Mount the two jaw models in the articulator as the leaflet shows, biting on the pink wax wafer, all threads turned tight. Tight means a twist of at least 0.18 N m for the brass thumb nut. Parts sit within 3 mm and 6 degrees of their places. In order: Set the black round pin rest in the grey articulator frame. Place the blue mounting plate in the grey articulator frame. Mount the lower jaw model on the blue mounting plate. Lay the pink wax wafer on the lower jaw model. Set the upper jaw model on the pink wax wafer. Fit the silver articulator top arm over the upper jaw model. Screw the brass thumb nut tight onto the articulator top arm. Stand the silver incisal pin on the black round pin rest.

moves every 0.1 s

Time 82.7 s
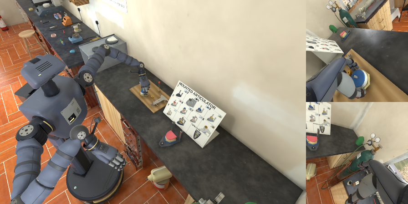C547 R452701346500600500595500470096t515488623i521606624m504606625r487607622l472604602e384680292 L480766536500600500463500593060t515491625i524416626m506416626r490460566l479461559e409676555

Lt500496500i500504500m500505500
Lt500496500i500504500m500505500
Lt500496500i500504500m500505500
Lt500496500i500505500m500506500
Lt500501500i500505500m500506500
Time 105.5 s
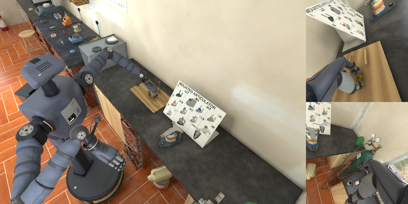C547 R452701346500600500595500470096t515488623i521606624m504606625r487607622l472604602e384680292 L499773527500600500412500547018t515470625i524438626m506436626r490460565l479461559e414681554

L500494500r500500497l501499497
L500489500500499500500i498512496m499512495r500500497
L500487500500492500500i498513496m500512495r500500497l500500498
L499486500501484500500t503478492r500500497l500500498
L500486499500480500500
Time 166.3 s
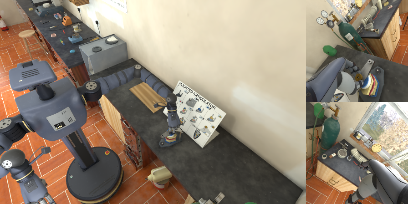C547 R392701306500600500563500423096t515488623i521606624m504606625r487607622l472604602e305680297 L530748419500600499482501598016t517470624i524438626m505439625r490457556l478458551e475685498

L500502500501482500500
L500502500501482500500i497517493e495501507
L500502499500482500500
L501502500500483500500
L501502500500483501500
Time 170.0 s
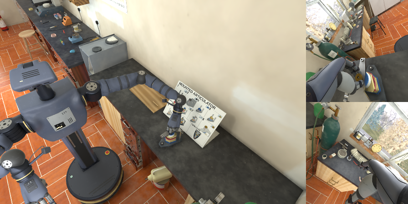C547 R392701306500600500563500423096t515488623i521606624m504606625r487607622l472604602e305681297 L531748420500600499544500590016t518469624i525438626m506440625r490457556l478458551e482689487

Lm500510496
hold
hold
L499502500501516500500
L499502500501528500500e512502473
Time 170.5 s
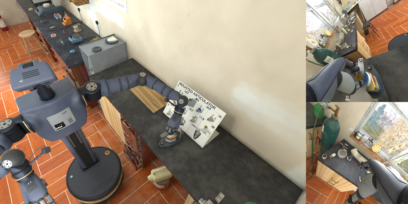C547 R392700306500600500563500423096t515488623i521606624m504606625r487607622l472604602e306681297 L530748420501600499558500581015t518469624i525438626m505440625r490457556l478458551e483690483

L499502499501521501500
L499502500501509501500t495469486
hold
hold
L498502500501516499500
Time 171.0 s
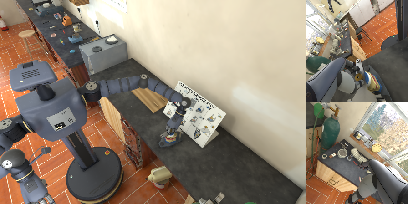C547 R392701306500600500563500423096t515488623i521606624m504606625r487607622l472604602e306681297 L530748420500600499569500572015t519469624i525438626m505440625r490457556l478458551e486690478

L498502500501528499500
L499502500500521500500t493469486i496519493
L499502500500509501500
hold
L499502500501502500500t491469485m501508496
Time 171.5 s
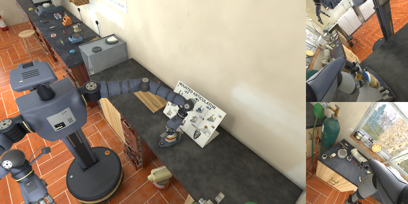C547 R392701306500600500563500423096t515488623i521606624m504606625r487607622l472604602e306681297 L530748420500600499584501554015t519469624i524438626m505441625r490457556l478458551e488691470

L499502500
L499502500501503500500
L499502500500511500500
L499502500500518500500t490469486
L499502500500515500500
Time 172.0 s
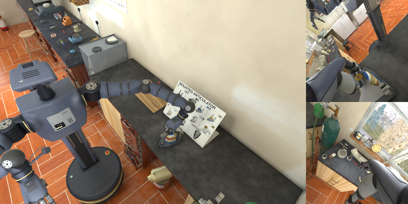C547 R392701306500600500563500423096t515488623i521606624m504606625r487607622l472604602e305681297 L530748420500600499591501541016t519469624i524437626m506440624r490457556l478458551e489692466

hold
Lt488469486m501508497
hold
Lt495476491i498515495m500506498
L499501500501500499500t496492498i499505499m500502499
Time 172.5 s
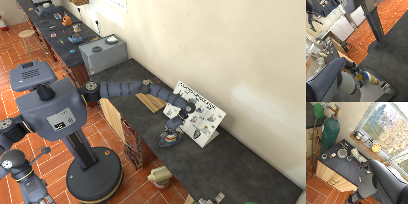C547 R392701306500600500563500423096t515488623i521606624m504606625r487607622l472604602e305681297 L530748420500600499592501539016t520470624i524437626m505440625r490457556l478458551e489692465

L499500501501498499500t500501500i500499500m500499500
L499500501500498500500t499502500i500498500m500498500
L499500501t499503500i500497500m500496500
L499496501t499503500i500496500m500495500
L499491501498499499500t497507500i500491499m501490500r500502503l500502504
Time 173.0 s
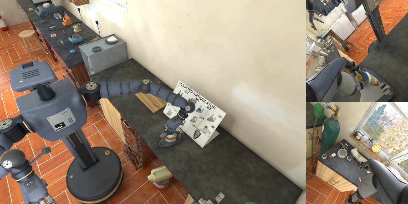C547 R392701306500600500563500423096t515488623i521606624m504606625r487607622l472604602e305681297 L530747420500600500591500542024t520474624i524434626m505436625r490457556l478458551e489691467

L497489502493494496500t496504500i500494499m501492500r500501503l500501503
L493492505488488493500m501496500r500502506l501502505
L484502509483484489500i500501500r500501504l501500503
L476513512481482487500t499500500i500501500l500500503
L472520513480480485500r500500502l500500502
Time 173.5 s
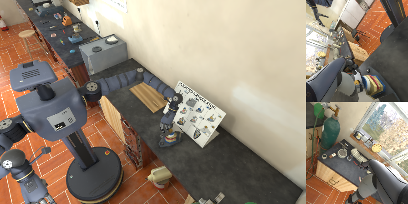C547 R392700306500600500563500423096t515488623i521606624m504606625r487607622l472604602e306681297 L523748423521595476577499564034t516478624i524429625m506429625r490459563l478460557e478687493

L471523511481480483500r500500502e454478558
L475524509484481483500m500499501r500500502l501500501e460482542
L482526506486483484500r500500502l501500501e469493529
L490523504489486486500e479501518
L494519503492489489500l500501501e486508512
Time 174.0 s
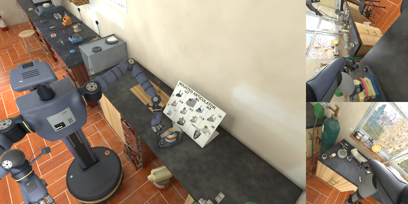C547 R392701306500600500563500423096t515488623i521606624m504606625r487607622l472604602e305681297 L515759426555576466553500585034t515478624i524429625m506429625r490459566l479460559e460681513

L497513502495492493500e490511509
L498508500497495495500e494510506
L498505500499498497500e497507503
L500503500499499499500e497506502
Re501502499 L503503499e500507500
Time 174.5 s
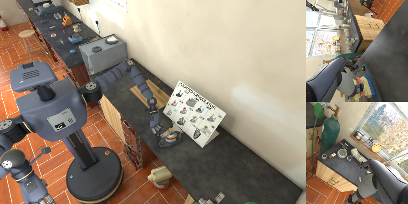C547 R392701306500600500563500423096t515488623i521606624m504606625r487607622l472604602e306681297 L515763426562571466547500588034t515478624i524429625m506429625r490459566l478461559e457685516

L505505498500500500500e503506498
Re499497500 L507507498e505506497
L508509498e506508495
L509506497e506506495
L506505498e503507497
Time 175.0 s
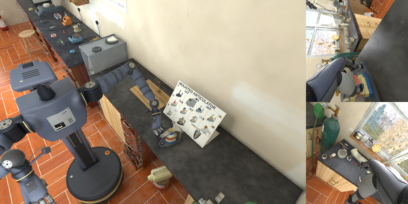C547 R392701306500600500563500423096t515488623i521606624m504606625r487607622l472604602e306681297 L519766425562571467547500588034t515478624i524429625m506429625r490459566l478461559e459689514

L503503499
hold
L500501500
hold
hold
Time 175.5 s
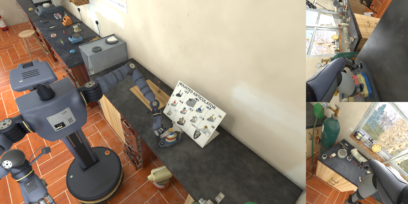C547 R392701306500600500563500423096t515488623i521606624m504606625r487607622l472604602e305681297 L519767425562571467547500588034t515478624i524429625m506429625r490459566l478461559e460691514

L502500501
L504500503
L504500503
L503500502
L503499502
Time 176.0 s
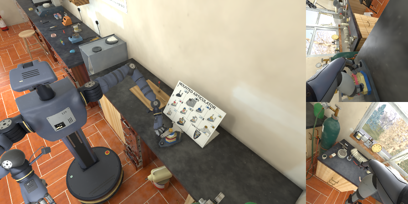C547 R392701306500600500563500423096t515488623i521606624m504606625r487607622l472604602e305681297 L521767426562571466548500588035t515478624i524429625m506428625r490459566l478461559e460691513

L503499502
L503500501500499499500
L502500501
Lm499503499
Lm499504499
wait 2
L498499498m500505499
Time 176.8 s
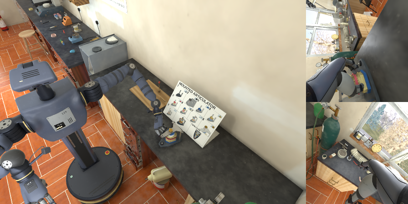C547 R392701306500600500563500423096t515488623i521606624m504606625r487607622l472604602e305681297 L521767426563570467547500588035t515478624i524429625m506427626r490459566l478461559e460691514

L495499497
L491497497m499505499
L488494499m499503499
L486490502m500499500
L486487504m501497500
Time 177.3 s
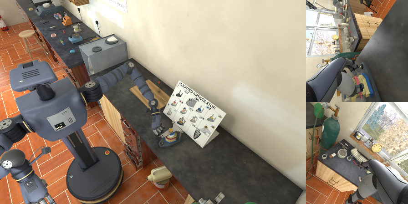C547 R392701306500600500563500423096t515488623i521606624m504606625r487607622l472604602e306681297 L517764426563570467547500588033t515478624i524429625m506432625r490459566l478461559e457689516

L486484503
L487482502
L492483501
L497484501500499501500
L500478507501492504500
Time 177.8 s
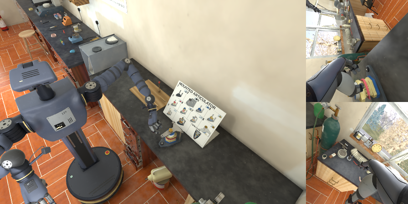C547 R392701306500600500563500423096t515488623i521606624m504606625r487607622l472604602e306681297 L511755427563571467546500589034t515478624i524429625m507429625r490459566l478461559e452684519

L501472516503484507500
L500478531503480508500e481463506
L500487545502478509500
L501492552501477509500
L502495554501477510500
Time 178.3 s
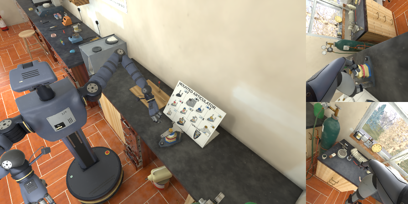C547 R392701306500600500563500423096t515488623i521606624m504606625r487607622l472604602e306681297 L512746447559581493512500599034t515478624i524429625m507429625r490459566l478461559e441666523

L502495554500477510500
L502494554499478510500
L502494554499478510500
L502495554498477509500e483484499
L502495554497477509500e484486499
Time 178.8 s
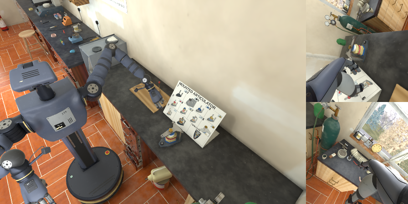C547 R392701306500600500563500423096t515488623i521606624m504606625r487607622l472604602e306681297 L513744477541590513469500595034t515478624i524429625m507429625r490459566l478461559e429657524

L503495555497478509500e486491500
L503495555496478508500e488494500
L502494555495477508500e489499502
L502494556494477508500
L502495556494478507500
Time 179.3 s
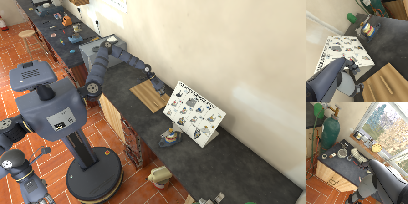C547 R392701306500600500563500423096t515488623i521606624m504606625r487607622l472604602e305681297 L514741507519597517433500574034t515478624i524429625m507429625r490459566l478461559e422655525

L502495556493478506500e494510504
L502495556493478506500e496511504
L502495554493478505500e499512504
L502496551493479504500e501514504
L501499543494482503500
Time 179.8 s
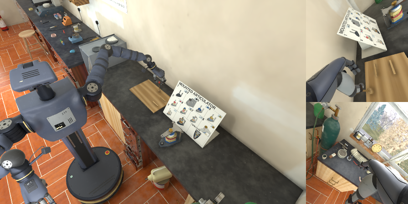C547 R392701306500600500563500423096t515488623i521606624m504606625r487607622l472604602e306681297 L514739534504600509410500544034t515478624i524429625m507429625r490459566l478461559e420662528

L500502532495485502500
L500506518496489502500e502511503
L500509508497493501500e500512503
L501508503499496500500e500506501
L500505501500498500500
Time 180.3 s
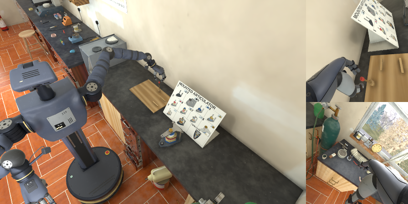C547 R392701306500600500563500423096t515488623i521606624m504606625r487607622l472604602e306681297 L514741546500600500403500524034t515478624i524429625m507429625r490459566l478461559e422667529

hold
hold
hold
L500505500t500497500i500503500m500503500
L500510500t500496500i500504500m500504500
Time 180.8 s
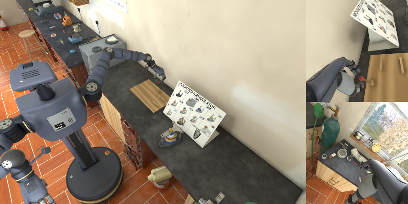C547 R392701306500600500563500423096t515488623i521606624m504606625r487607622l472604602e306681297 L514744546500600500403500523031t515476624i524430625m507431625r490459566l478461559e422668529

L500512500t500496500i500504500
L500512500t500493499i499503500m500502500
L500508500t499499500i500501500
L500504500t500493498i499504499m499504499r500500499l500500499
Lt500502500i500499500m500499500r500500501l501500500
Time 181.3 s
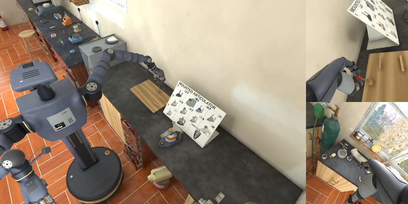C547 R392701306500600500563500423096t515488623i521606624m504606625r487607622l472604602e306681297 L514748546500600500403500523019t515469623i523435625m506435624r490460565l478461559e422671529

Lt500503501m500499501r500500501
Li501498501l500500501
hold
Lt500496500i500503500m500504500
Lt500494500i500506500m500505500
Li500506500m500505500
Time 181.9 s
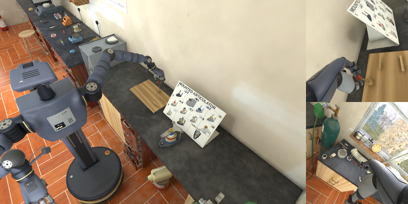C547 R392701306500600500563500423096t515488623i521606624m504606625r487607622l472604602e306681297 L514748546500600500403500523017t515469624i524437626m506437625r490460566l478461560e422671529

Lt500496500i500506500m500505500
Lt500496500i500506500m500505500
Lt500496500i500506500m500505500
Lt500496500i500506500m500505500
Lt500498499i499502499m500501499
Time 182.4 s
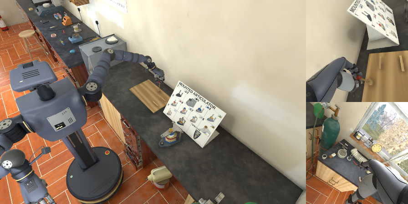C547 R392701306500600500563500423096t515488623i521606624m504606625r487607622l472604602e306681297 L514748546500600500403500523007t515466625i524445626m506443626r490460566l478461560e422671529

Lt501493498i499503498m500502498r500500498l501500498
Li499502498r500500497
L500499500i499503499m500503499r500500497l501500497
L500494499r500500497
L499487499t500494498i499504499m500504499r500500497l500500497
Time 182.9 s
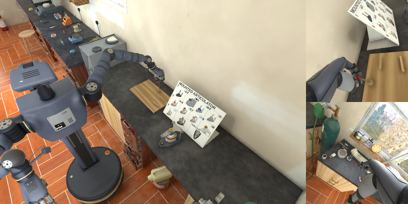C547 R392701306500600500563500423096t515488623i521606624m504606625r487607622l472604602e306681297 L514746546500600500403500523007t515465624i524444626m507443625r490460562l479461557e422670529

L499474499
L500464496r500499498l500499498
L500465481500502500500e494474494
L501472464499503500500e495470492
L501482452499503500500
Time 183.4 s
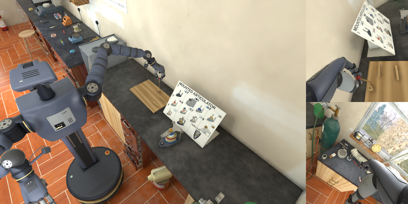C547 R392700306500600500563500423096t515488623i521606624m504606625r487607622l472604602e306681297 L515730535500600500403500525006t515465624i524444625m507443626r490459560l479460554e419659527

L501489447500502500500
L501492446500502500500r500499499l500499499
L501493445500503500500
L501493445499503500500
L501493445499503500500e514472480
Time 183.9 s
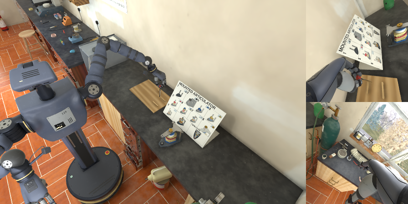C547 R392701306500600500563500423096t515488623i521606624m504606625r487607622l472604602e305681297 L515726505500600500405500530006t515465624i524444625m507443626r490458559l478459553e421643520

L502493446e515473478
L502493445500502500500e515476479
L501492445500503500500e517476476
L501492446499503500500e519473469
L501492446499503500500e520474465
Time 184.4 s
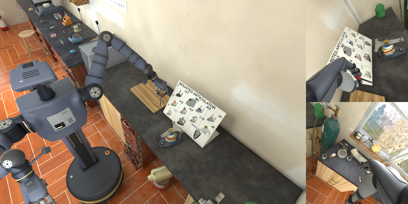C547 R392701306500600500563500423096t515488623i521606624m504606625r487607622l472604602e306681297 L515722476500600501406500534006t515465624i524444625m507443626r490458559l478459553e431628505

L502492446e519477465
L502492446499502500500
L501493448499503500500e516485469
L500493447500503500500e514491476
L501492446500503500500e514496480
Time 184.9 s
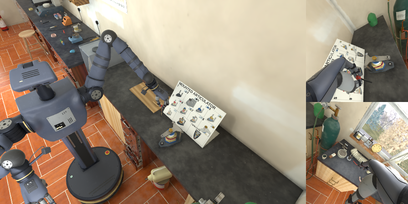C547 R392701306500600500563500423096t515488623i521606624m504606625r487607622l472604602e306681297 L515718446500600501408499539006t515465624i524444625m507443626r490458559l478459553e440618487

L501492446499502500500e515498482
L502492446499502500500e517502486
L502493448499502500500e520508493
L501494451499502500500i500502499m499504498e523514500
L501495459499502499500e523517504
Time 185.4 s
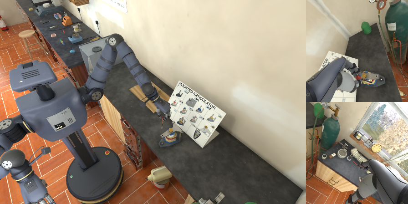C547 R392701306500600500563500423096t515488623i521606624m504606625r487607622l472604602e306681297 L516715418500600501410499543006t515465624i524444625m506443625r490458559l478459553e450621480

L501498468e522519505
L500503480499501500500e518516504
L500507490e513512503
L500507497e509510504
L500504500e505509506
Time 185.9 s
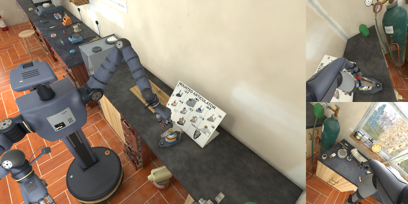C547 R392701306500600500563500423096t515488623i521606624m504606625r487607622l472604602e306681297 L516717410500600500410500544006t515465624i524444625m506443625r490458559l478459553e459628482

L500501500e503506505
hold
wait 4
L500500501
hold
L499500501
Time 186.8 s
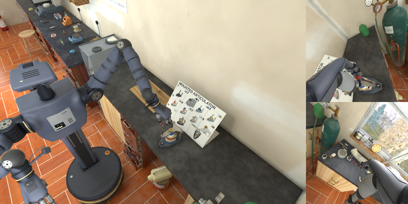C547 R392701306500600500563500423096t515488623i521606624m504606625r487607622l472604602e306681297 L516717411500600500410500544006t515465624i524444625m506443625r490458559l478459553e460630483

hold
hold
L501503500
L501505501
L501505501
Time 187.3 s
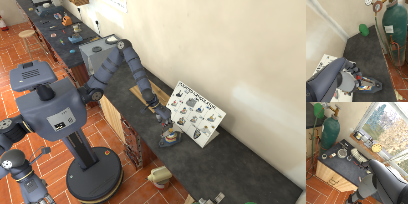C547 R392701306500600500563500423096t515488623i521606624m504606625r487607622l472604602e306681297 L516719411500600500410500544006t515465624i524444625m506443625r490458559l478459553e460630483

L500504500
L500504500
L500503500
L500503500
L500503500
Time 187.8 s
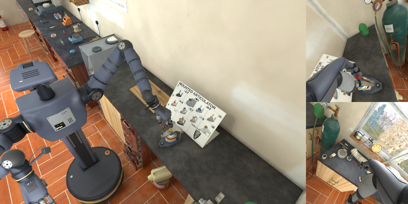C547 R392701306500600500563500423096t515488623i521606624m504606625r487607622l472604602e306681297 L516721411500600500410500544006t515465624i524444625m506443625r490458559l478459553e461631483

hold
L499501500
hold
hold
L500504500
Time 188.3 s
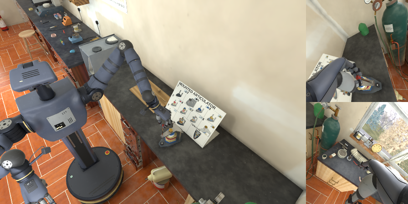C547 R392701306500600500563500423096t515488623i521606624m504606625r487607622l472604602e306681297 L516721411500600500410500544006t515465624i524444625m506443625r490458559l478459553e462632483

L500510500
L500520500
L500528500
L499533500500501499500
L499533500e517524501
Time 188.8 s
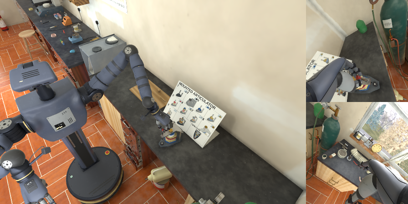C547 R392701306500600500563500423096t515488623i521606624m504606625r487607622l472604602e305681297 L516735411501600500411500545006t515465624i524444625m506443625r490458559l478459553e468639484

L499529500e515523501
L500524500
L500516500
L499511500
L499506500
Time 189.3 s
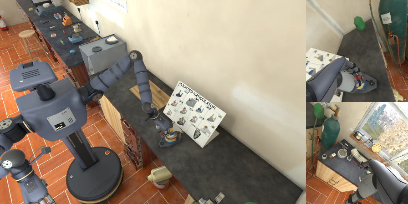C547 R392701306500600500563500423096t515488623i521606624m504606625r487607622l472604602e306681297 L516745411501600500411501545006t515465624i524444625m506443625r490458559l478459553e474649485

L500503500
hold
L500501500
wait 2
Lt500497499i500501500m500502499
Lt500501500i500500501m500501500
Lt500502500i500498500m500498500
Lt500503500i500497499m500497500
Lt500503500i500496499m500496500
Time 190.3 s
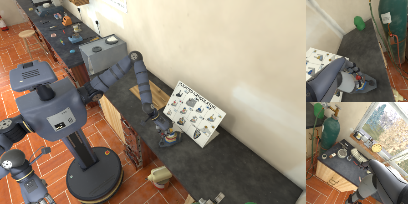C547 R392701306500600500563500423096t515488623i521606624m504606625r487607622l472604602e306681297 L516745411501600500411501545011t515468624i524442625m506441625r490458559l478459553e474650485

Lt500507500i500491500m500491500r500501502l500500501
Lt500515500i500483500m500484500r500500502l501502503
Li500485500m500485500r500500503l500502503
Lr500500503l500502503
Ll500500502
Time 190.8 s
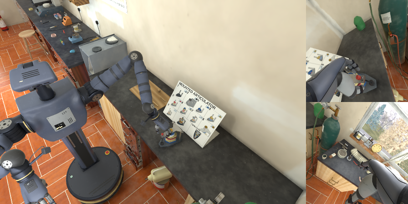C547 R392701306500600500563500423096t515488623i521606624m504606625r487607622l472604602e306681297 L516745411501600500411501545044t515483624i524424625m506423625r490459563l478461557e474650485

Li499499500r500500502l501500502
hold
L500497500r500501501l500500502
L500492500r500501501
L498482501
L495470502r500501501
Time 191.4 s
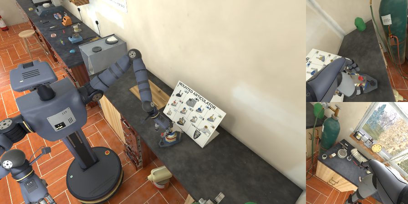C547 R392701306500600500563500423096t515488623i521606624m504606625r487607622l472604602e306681297 L516740411501600500411501545045t515483624i523424625m506423625r490460565l478461560e472647485

L488463505e475464499
L478462510e467462503
L475467512e466468507
L478473511e473484514
L484481508e482497518
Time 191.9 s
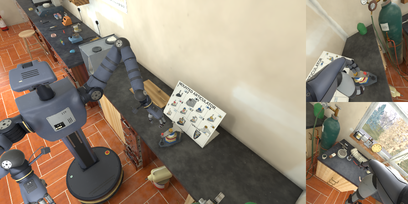C547 R392701306500600500563500423096t515488623i521606624m504606625r487607622l472604602e306681297 L505722416501600500411501545045t515483624i523424625m506423625r490460566l478461560e457631489

L490488505e489503514
L495493502e495504509
L497496500e499505507
L499497500e501505505
Le501503502
